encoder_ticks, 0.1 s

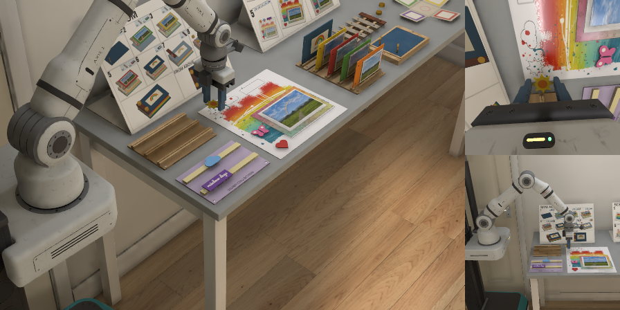R joints -5 44 97 0 39 3, 622 46 52, -1 0 -100, 4 -100 0, 45. Torso joints 508. Base. Camera -566 -1176 1286, 55 53 -64, 70 -71 1
1994,2546,3157,2046,2494,2078,45,508,0,0,2048

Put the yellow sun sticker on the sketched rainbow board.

1981,2587,3103,2049,2503,2088,34,508,0,0,2048
